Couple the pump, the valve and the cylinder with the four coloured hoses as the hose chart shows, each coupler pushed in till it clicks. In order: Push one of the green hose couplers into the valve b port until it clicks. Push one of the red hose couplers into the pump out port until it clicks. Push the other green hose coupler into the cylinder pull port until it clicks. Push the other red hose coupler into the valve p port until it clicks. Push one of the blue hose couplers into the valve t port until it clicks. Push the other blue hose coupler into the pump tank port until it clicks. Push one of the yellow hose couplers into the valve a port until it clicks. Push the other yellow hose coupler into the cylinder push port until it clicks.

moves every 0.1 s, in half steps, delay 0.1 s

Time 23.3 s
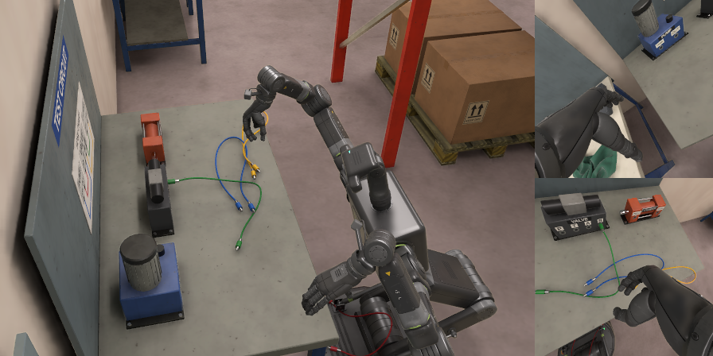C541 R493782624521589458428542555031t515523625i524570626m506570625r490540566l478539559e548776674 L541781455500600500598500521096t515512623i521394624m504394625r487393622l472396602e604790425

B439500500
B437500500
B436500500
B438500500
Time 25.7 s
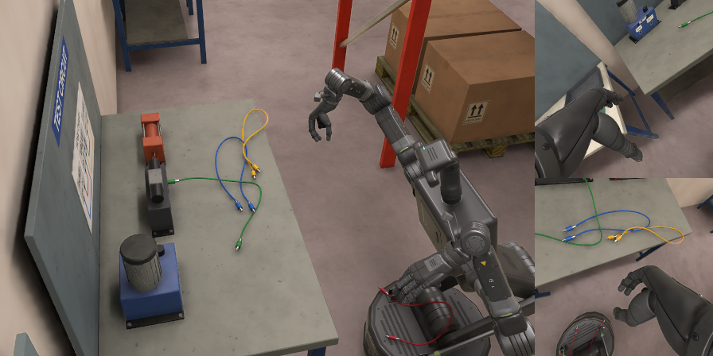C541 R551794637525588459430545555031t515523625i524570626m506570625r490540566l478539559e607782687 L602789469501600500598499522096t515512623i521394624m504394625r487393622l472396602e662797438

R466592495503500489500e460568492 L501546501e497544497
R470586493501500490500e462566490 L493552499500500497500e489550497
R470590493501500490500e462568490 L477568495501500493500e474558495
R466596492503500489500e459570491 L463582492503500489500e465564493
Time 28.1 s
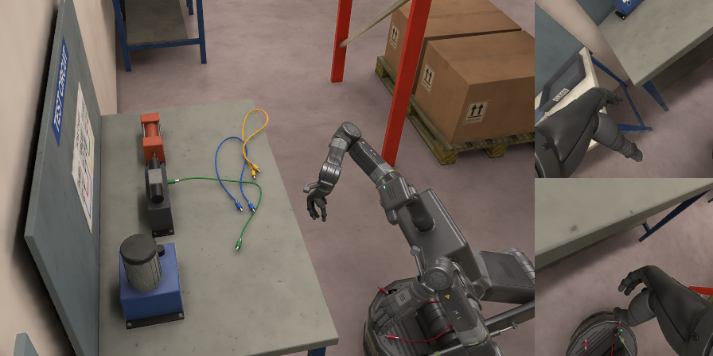C541 R553868611524589462446545571031t515523625i524570626m506570625r490540566l478539560e583826684 L592820467512599503597488521096t515512623i521394624m504394625r487393622l472396602e652825436

R549578442506522508500
R548580443509522508500e437484427
R548580443509522508500e431486407
R550578443509522508500e428494385
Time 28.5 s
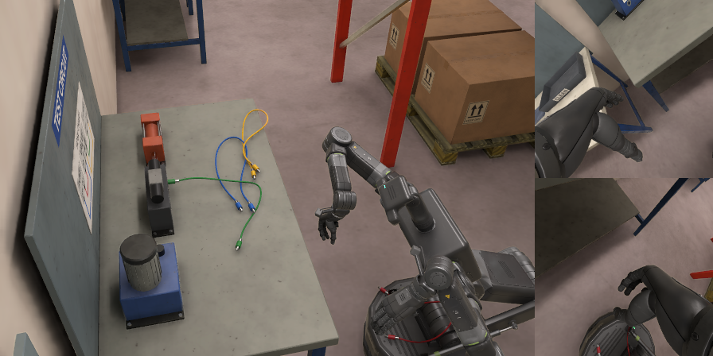C541 R564887596511593465456536582031t515523625i524570626m506570625r490540566l478539559e572823672 L593819467512599502597488521096t515512623i521394624m504394625r487393622l472396602e652824436

R550580443509522508500e428506371
R550578443509524508500 Le500498500
R552580444510524507500
R552574444509524508500
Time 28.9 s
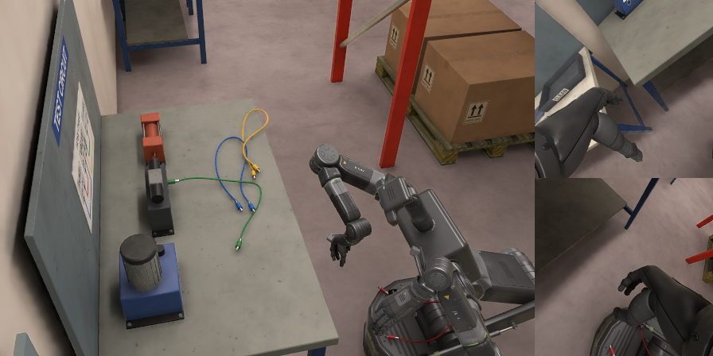C541 R574905584500596471468528591031t515523625i524570626m506570625r490540566l478539559e557823644 L592819466512599503597488521096t515512623i521394624m504394625r487393622l472396602e652825436

R555580444510522507500
R553580443510522507500
R555578447509522506500
R559578451509522506500e513598392
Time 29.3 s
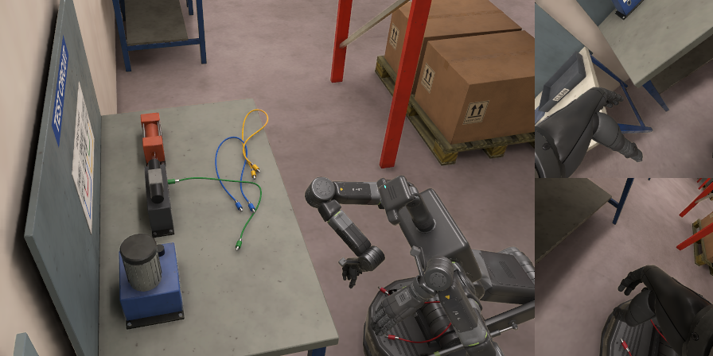C541 R584920574491597478480520596031t515523625i524570626m506570625r490540566l478539559e552836612 L592820466512599503597488521096t515512623i521394624m504394625r487393622l472396602e652824436

R563578456510522504500e520630416
R567576460510522504500e532654439
R570574465510520504500e545656457
R576574471510518504500e560652467
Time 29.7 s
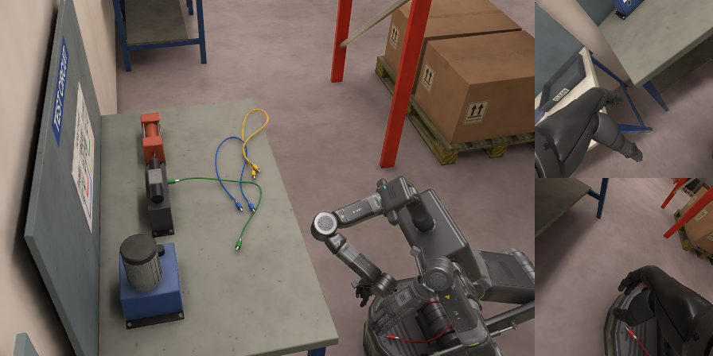C541 R597937564485598488496512599031t515523625i524570626m506570625r490540566l478539559e556862593 L592820466512599503597488521096t515512623i521394624m504394625r487393622l472396602e652824436

R579572474509518503500e572644478
R582570479507518501500e583632486
R585570485507516501500e593622493
R586566489507514501500e595600492
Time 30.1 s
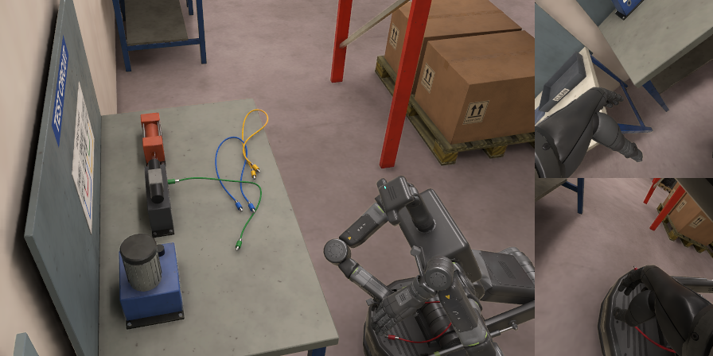C541 R615955558481598499511504599031t515523625i524570626m506570625r490540566l478539559e571892588 L593819466512599503597488521096t515512623i521394624m504394625r487393622l472396602e652824436

R585562491507512501500e589574489
R578556495506510500500e578556489
R566546498503508500500e566544495
R552536501503506500500e554532499
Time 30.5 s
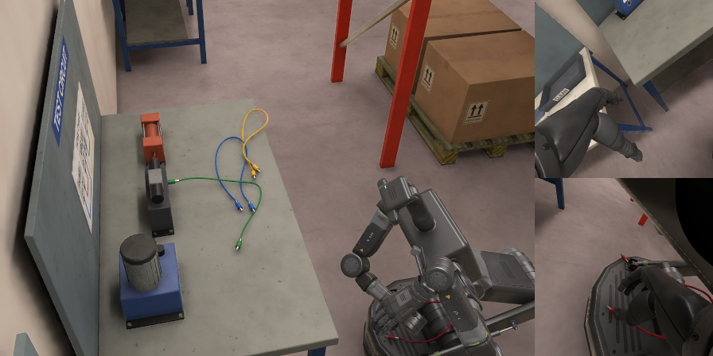C541 R630966557480598505519499598031t515523625i524570626m506570625r490540566l478539559e590910586 L593819466512599503597488521096t515512623i521394624m504394625r487393622l472396602e652824436

R538524498500504500500e540522500
R523512500500504500500
hold
hold
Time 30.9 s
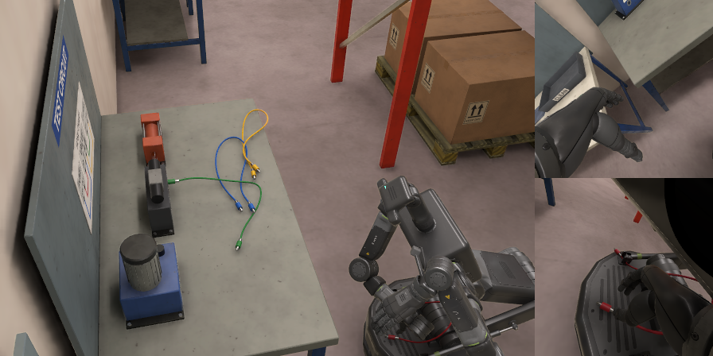C541 R639972557480598507523497597031t515523625i524570626m506570625r490540566l478539559e599915586 L593820466512599503597488521096t515512623i521394624m504394625r487393622l472396602e652824436

hold
hold
hold
R499500501
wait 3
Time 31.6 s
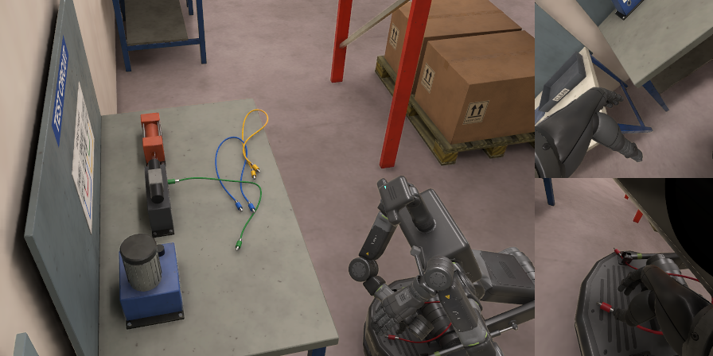C541 R639973557481598507523497597031t515523625i524570626m506570625r490540566l478539559e599915586 L593820466512599503597488521096t515512623i521394624m504394625r487393622l472396602e652824436

R499516501499500496500e504508513
R497534503497504489500e510518527
R497552503494508480500e516526541
R496562501493508476500e522530546
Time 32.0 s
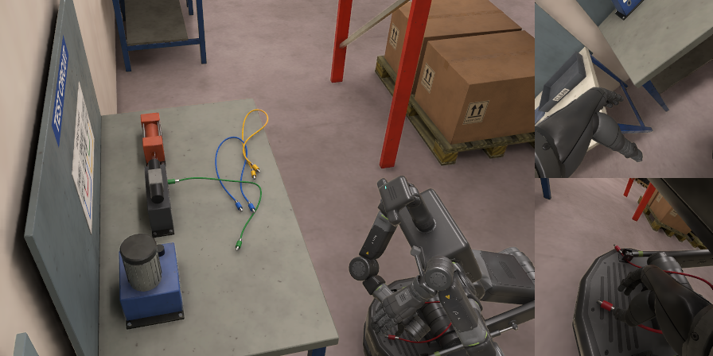C541 R638978557486599507525497597031t515523625i524570626m506570625r490540566l478539559e600917589 L593820466512599503597488521096t515512623i521394624m504394625r487393622l472396602e652824436

R496562501494506483500e527526535
R497554503497504492500e530520521
R499540501e526512508
R501526501e520508503
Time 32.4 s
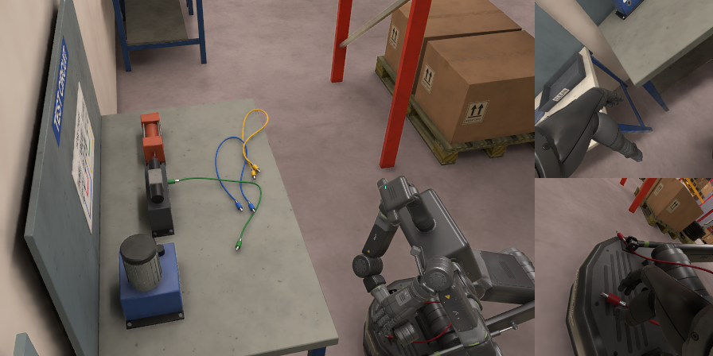C541 R638990557497600504528497596031t515523625i524570626m506570625r490540566l478539559e606922596 L593820466512599503597488521096t515512623i521394624m504394625r487393622l472396602e652824436

R503512500e510504501
hold
R500498500
hold
Rt500504500i500496500m500498501
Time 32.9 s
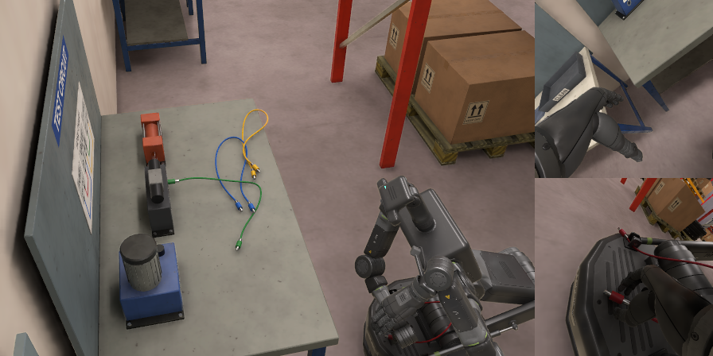C541 R638993557497600504528497596031t515523625i524570626m506570625r490540566l478539559e608924597 L593820466512599503597488521096t515512623i521394624m504394625r487393622l472396602e652824436

Rt500506500i500493500m500496501
Rm500495500
Rt500505500i500493500m500494500
Rt500505500i500493500m500494500
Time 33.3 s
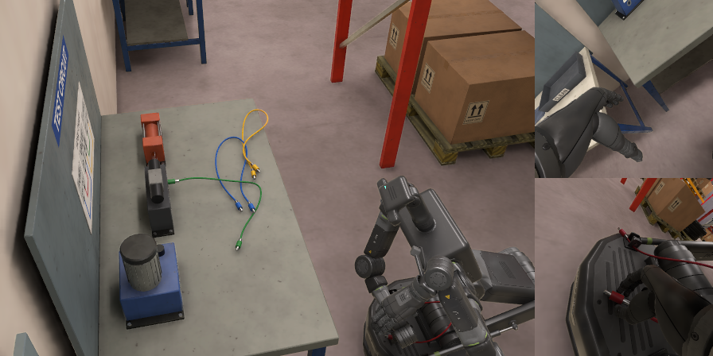C541 R638993557497600504528497596021t515529625i524563626m506566626r490540566l478539559e608923596 L593820466512599503597488521096t515512623i521394624m504394625r487393622l472396602e652824436

Rt500505500i500493500m500495500
Rt500500499i500498499m500494499
Rm500494500
Rm500495500e511504503
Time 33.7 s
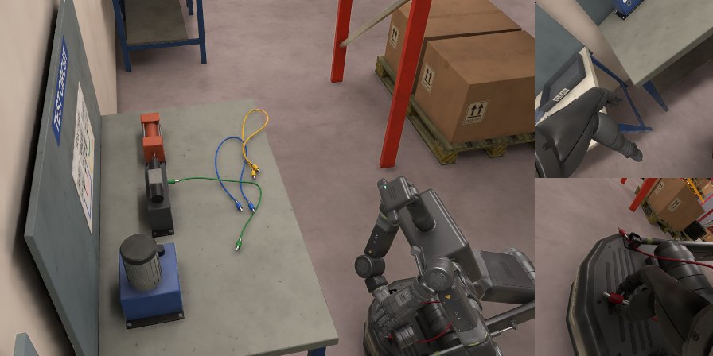C541 R638993557497600504528497596014t514530625i525560626m506559625r490540566l478539560e608923596 L593820466512599503597488521096t515512623i521394624m504394625r487393622l472396602e652824436

Rt501501500m500495500
Rt501506499i499496499m500499498e514506506
Rt501516496i498492498m500495497r500500498l501501498
Rt502523492i498489496m500492495r500500497e513506504
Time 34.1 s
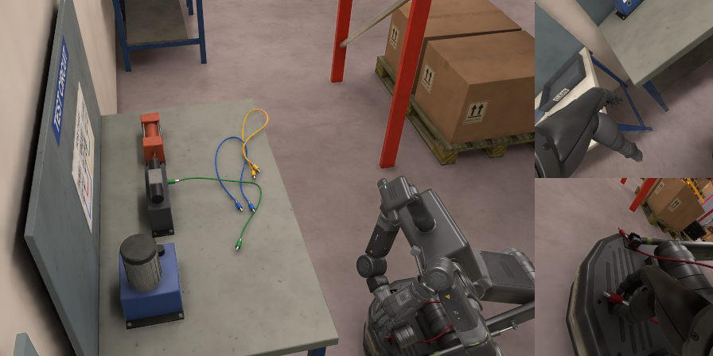C541 R638993557497600504528497596013t515529624i524559625m506556625r490540566l478539559e610924597 L593820466512599503597488521096t515512623i521394624m504394625r487393622l472396602e652824436

Rt502523492i498489496m499491495l501501497
R501496501i498488496m499490495r500500497
R499484501r500500497l501500498
R499472501l500500498
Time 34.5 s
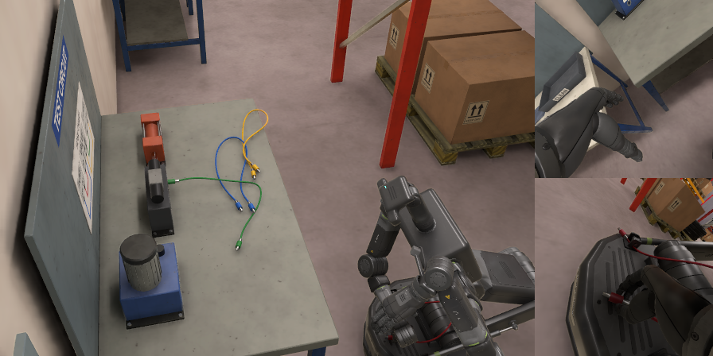C541 R638993557497600504528497596010t514531624i524558626m506556625r490540562l479540556e612925598 L593820466512599503597488521096t515512623i521394624m504394625r487393622l472396602e652824436

R496458501499498510500t503522492r500500497l500500498
R494448503497498520500e473488490
R492446506497498528500r500501497l500501498e453476476
R486452509499498530500e446468467
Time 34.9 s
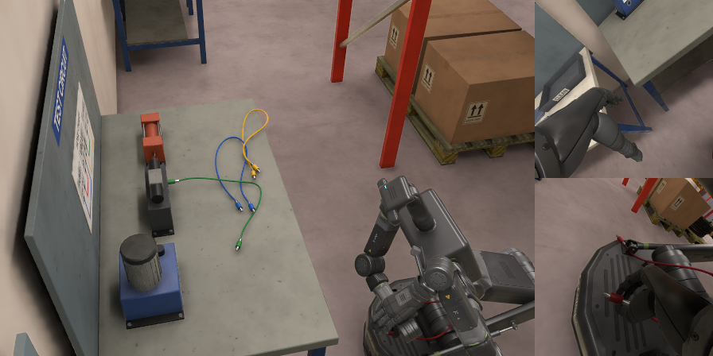C541 R637983557488599502527501596010t515532624i524558626m506556625r490540559l479540554e608924599 L593819466512599503597488521096t515512623i521394624m504394625r487393622l472396602e652824436

R486460509499498527500e454468467
R485462507497500523500i497488495r500501498l500501498e460468469
R487468507499500516500e469472475
R492476506499500510500e477480480
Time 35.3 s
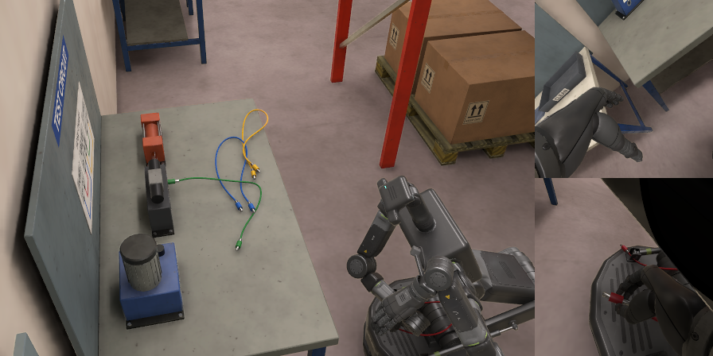C541 R633975559469595500526508596010t514532624i524558626m506556625r490541557l478541552e598918592 L593820466512599503597488521096t515512623i521394624m504394625r487393622l472396602e652824436

R496486504500500506500r499501499e487490490
hold
hold
R500498500
R500498500500498500500
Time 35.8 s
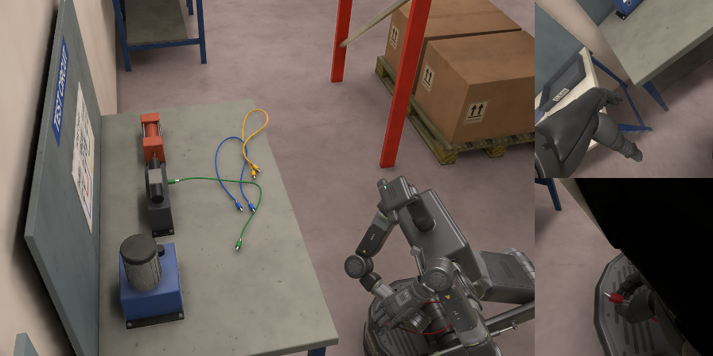C541 R632973559466594500525509596010t514532624i523559625m506556625r490542556l478542551e595915590 L593820466512599503597488521096t515512623i521394624m504394625r487393622l472396602e652824436

R496496499497490503500
R490492496494482503500
R484488493492472506500
R480484492489464509500
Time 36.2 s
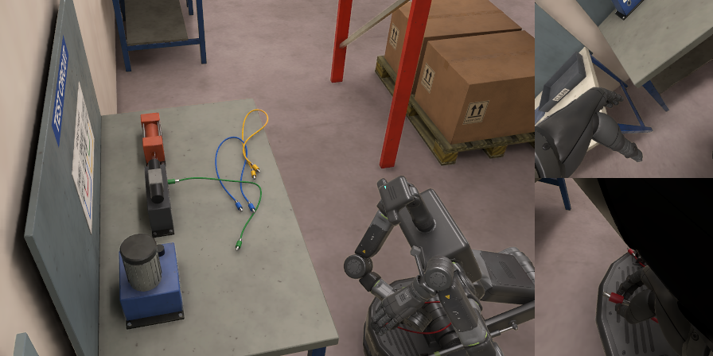C541 R630972558465594495516512598010t514532624i523559625m506556625r490542556l478542551e594914589 L593820466512599503597488521096t515512623i521394624m504394625r487393622l472396602e652824436

R477484492489458511500
R476484490489454511500
R474482489489454511500
R474482489487454510500e474472489
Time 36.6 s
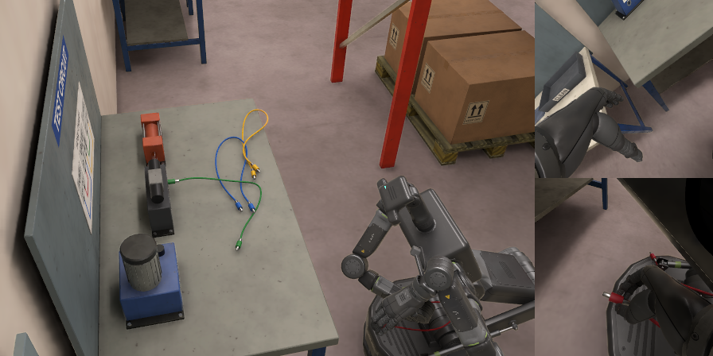C541 R625969555463589475484520597010t515532624i523559625m506556625r490542556l478542551e590909585 L593820466512599503597488521096t515512623i521394624m504394625r487393622l472396602e652824436

R474482489487456510500e476478499
R473484490487456510500e476484507
R476484490490462510500e477488512
R482486493492468509500e480490512
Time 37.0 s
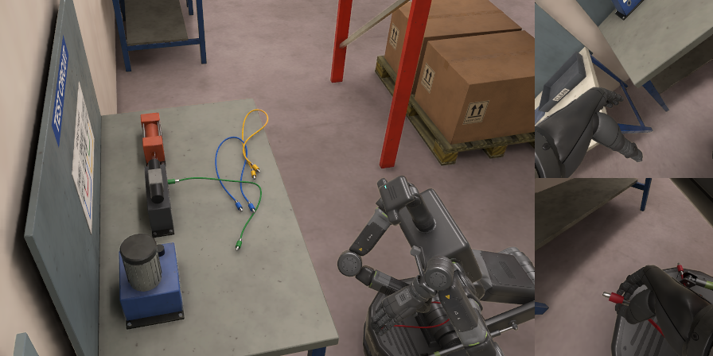C541 R620965552467584458455525586010t515532624i523559625m506556625r490542556l478542551e584904584 L593820466512599503597488521096t515512623i521394624m504394625r487393622l472396602e652824436

R486488494493474507500e485492510
R489492497494480506500e486494509
hold
hold
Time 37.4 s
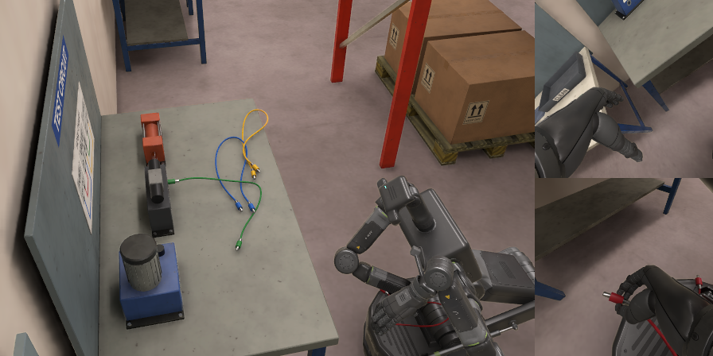C541 R617963551472581447438527574010t515532624i523559625m506556625r490542556l478542551e581902586 L593820466512599503597488521096t515512623i521394624m504394625r487393622l472396602e652824436

Rt502522493r500501500
hold
R500498500
R500492500e500488500 L504490504
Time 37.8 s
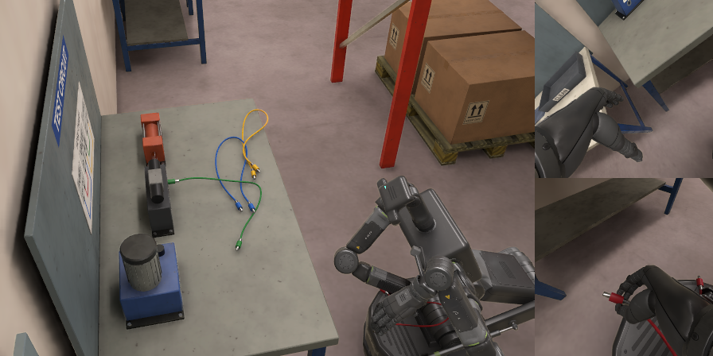C541 R617963551473580447437527573010t514531624i523558625m506556625r490543556l478542551e581902586 L593820466512599503597488521096t515512623i521394624m504394625r487393622l472396602e652824436

R499480499499500501500e500470500 L507478504499500501500e506484500
R497468500e503450500 L507466504500500503500e507472501
R499462501499500501500e507434504 L506458503e507464501
R499454501e510424504 L504450504499500501500e507456501
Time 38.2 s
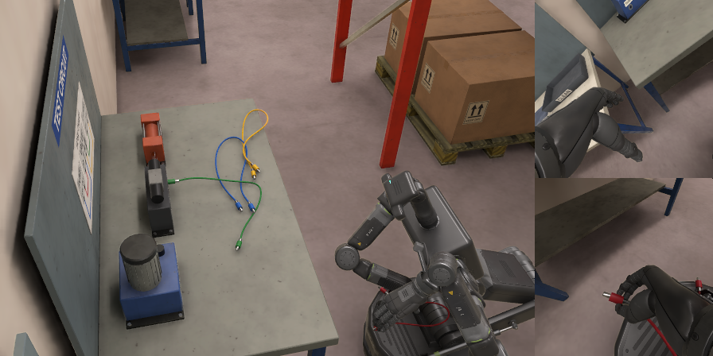C541 R616958550472580446437527573010t514531624i523558625m506556625r490543556l478542551e581896586 L594814467511599503597489521096t515512623i521394624m504394625r487393622l472396602e653821436

R500446503e509422506 L504444504499500501500e504452504
R501446501e509426506 L503446503e501454504
R500452500500498500500e511430506 L500452500e506456503
R500456500e513434507 L500456503e510456504
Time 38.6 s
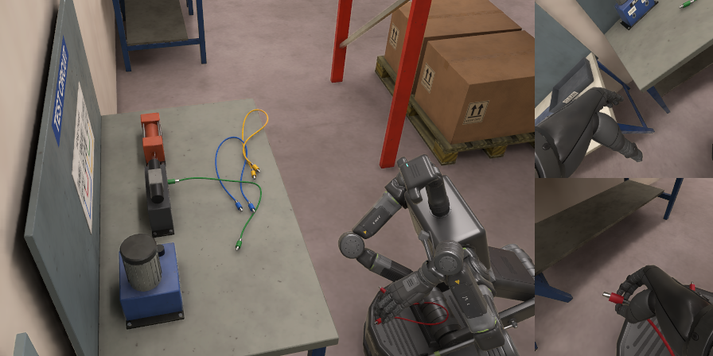C541 R616947550471579446437527573010t514531624i523558625m506556625r490543556l478542551e583880587 L594803467510599502597489521096t515512623i521394624m504394625r487393622l472396602e654810437

R501456501e513436507 L500456503e510456504
R501454501e513436507 L501454504e510456504
R500458503e513438507 L501458501e511458503
R500458503e513440507 L501458501e510458504
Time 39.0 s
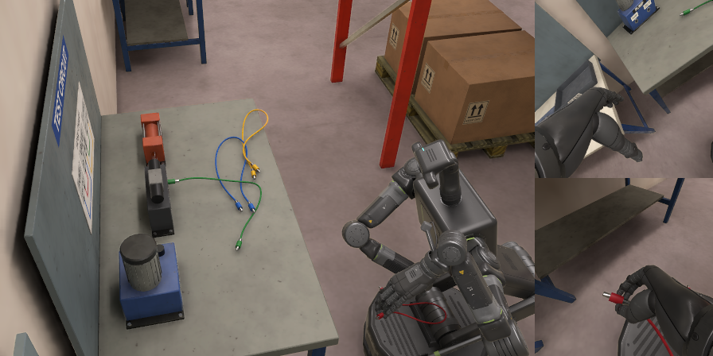C541 R616938550471579446436526572010t514531624i523558625m506556625r490543556l478542551e586866589 L594794467510599502597489521096t515512623i521394624m504394625r487393622l472396602e655800438

R501458501e513442507 L500458503e509460506
R501460501e514444508 L500460503e510460504
R501460501e514444508 L500458503e509460506
R501456501e513442507 L500454503e507458504
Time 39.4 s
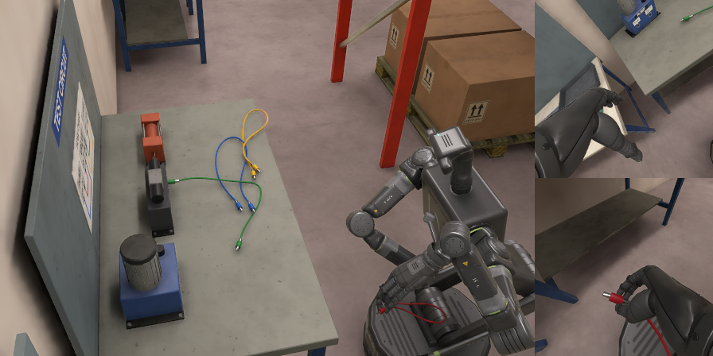C541 R616930550472579446436526572010t514531624i523558625m506556625r490543556l478542551e588854590 L594786467511599502597489521096t515512623i521394624m504394625r487393622l472396602e657791439

R501458501t502522492i499488496m499491496e513444507 L500458503e507460504
R501460501e513446507 L500460503e507460504
R501460501e513446507 L500460503e507460504
R501456501e513446507 L500458503e504460504
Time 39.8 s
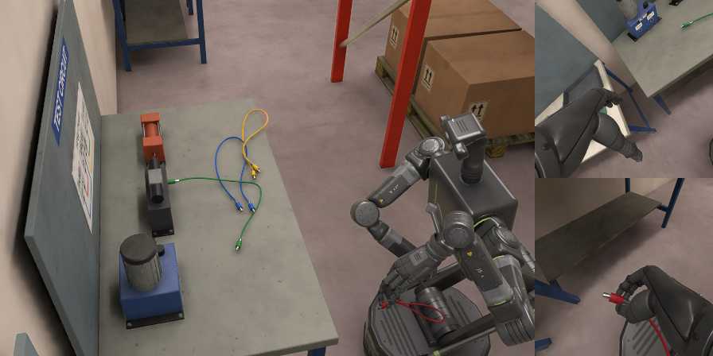C541 R616921550472579446436526572010t513532624i525558625m506556625r490543556l478542551e591842592 L594777467510599502597489521096t515512623i521394624m504394625r487393622l472396602e658782440

R503454503500500497500e511446508 L499456501e501460507
R503456503e511448508 L499458501e503462506
R501458501e513452507 L499460501500500497500e500462506
R501460501e513454507 L500460503e497464506
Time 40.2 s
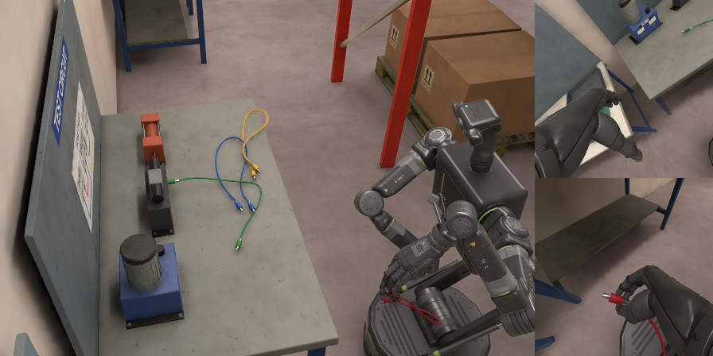C541 R616913550473580446437527572010t513532624i525558625m506556625r490543556l478542551e594831594 L593769467511599502597489521096t515512623i521394624m504394625r487393622l472396602e658773441

R501464501e513456507 L499464501e500468506
R503474503t504522492i497489496e514464506 L499474501e503478503
R503484503e510480507 L500484503e497490503
R503494503501500499500 L499494504e493502501
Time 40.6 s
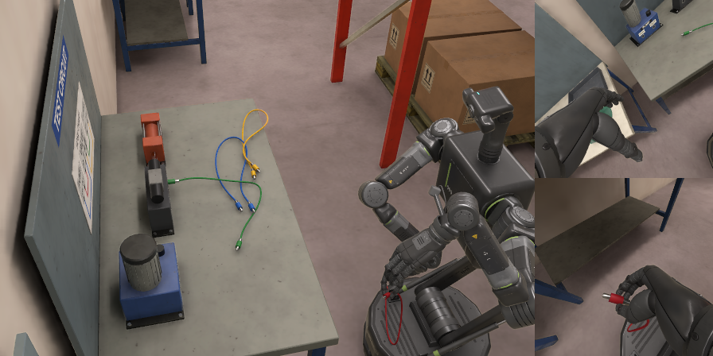C541 R616906550472580446437527572010t513532624i524558625m506557626r490543556l478542551e596822596 L593762466512599503597488521096t515512623i521394624m504394625r487393622l472396602e658766443

hold
hold
L501494501
hold
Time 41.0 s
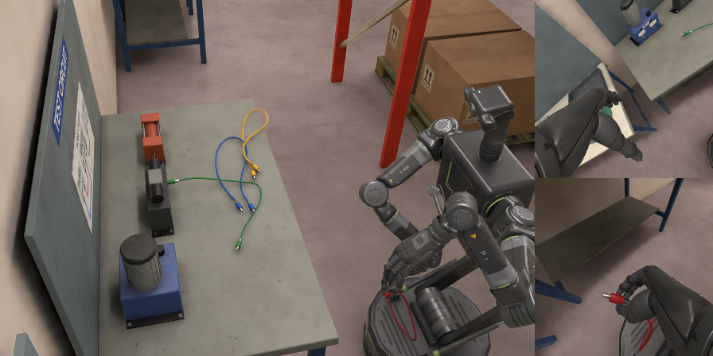C541 R617906550473580447437527573010t513532624i524558626m506557626r490543556l478542551e597821596 L592762466512599503597488521096t515512623i521394624m504394625r487393622l472396602e657767443

hold
Rt505522492i498488495
hold
hold
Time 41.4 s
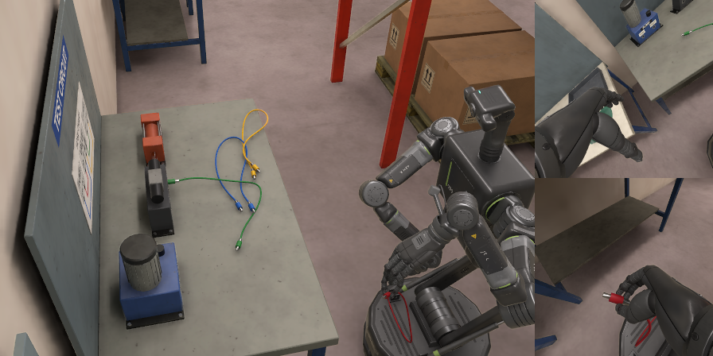C541 R617906550473580447437527573010t513532624i524558625m506557626r490543556l478542551e597821596 L592762466512599502597488521096t515512623i521394624m504394625r487393622l472396602e657767443

hold
hold
hold
hold
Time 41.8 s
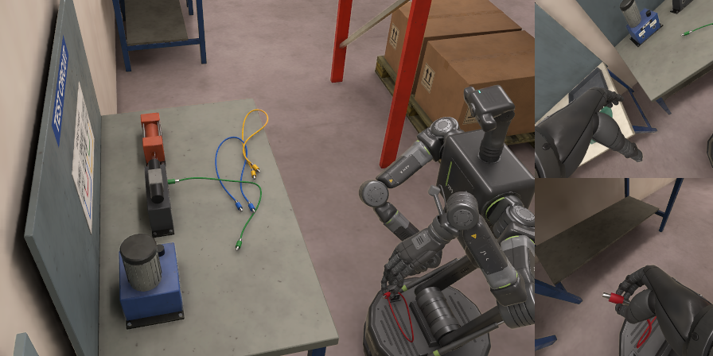C541 R617906550473580447437527573010t514532624i525558625m506557626r490543556l478542551e597821596 L592762466512599502597488521096t515512623i521394624m504394625r487393622l472396602e657767443

hold
hold
hold
hold
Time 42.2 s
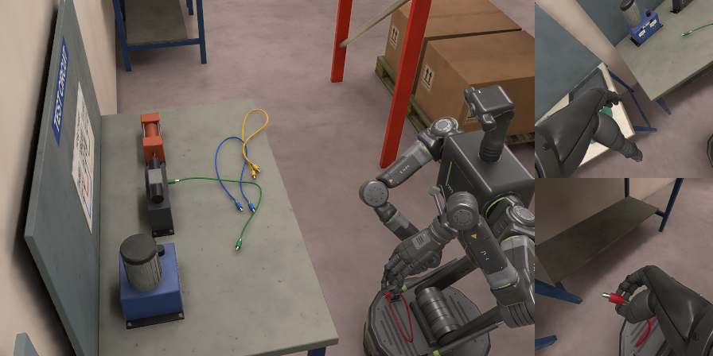C541 R617906550473580447437527573010t514532624i525558625m506557626r490543556l478542551e597821596 L592762466512599502597488521096t515512623i521394624m504394625r487393622l472396602e657767443

hold
R490480502497496500500e490496518
R479460502493492501500e478492540
R466440500490488502500e467488563
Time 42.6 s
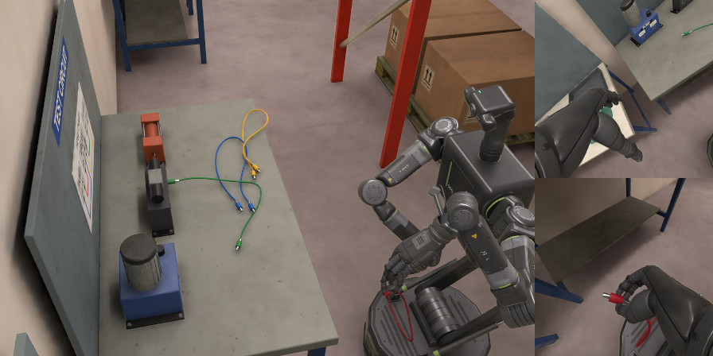C541 R615903550474579445435528571010t514532624i525558625m506557626r490543556l478542551e596821598 L593762466512599503597488521096t515512623i521394624m504394625r487393622l472396602e657767443

R460426500489486503500t506522492m500490495e464482574
R453414499486482503500e458458565
R452408498484480504500
R453408496484480504500
